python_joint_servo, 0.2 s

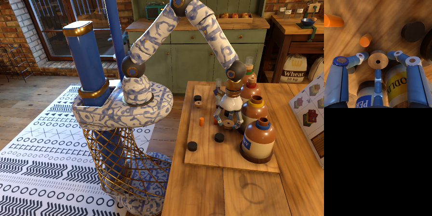R joints -12 36 -30 108 27 42 -48, 510 -90 43, 0 1 -100, 97 23 0, 51, tips 0 -33 146, 29 16 146, -29 17 146. Torso joints 523. Base. Camera 399 -843 657, -19 79 -58, 98 19 -8
arm.servo_j([-0.203, 0.628, -0.525, 1.891, 0.474, 0.734, -0.830])
arm.gripper.move(0.051)
arm.move_thumb(0.000, -0.033, 0.146)
arm.move_index(0.029, 0.016, 0.146)
arm.move_middle(-0.029, 0.017, 0.146)
torso.move(0.523)
base.move(0.000, 0.000, 0.000)

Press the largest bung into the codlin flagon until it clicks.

arm.servo_j([-0.198, 0.634, -0.517, 1.895, 0.481, 0.721, -0.835])
arm.gripper.move(0.043)
arm.move_thumb(0.000, -0.029, 0.146)
arm.move_index(0.025, 0.015, 0.146)
arm.move_middle(-0.026, 0.014, 0.146)
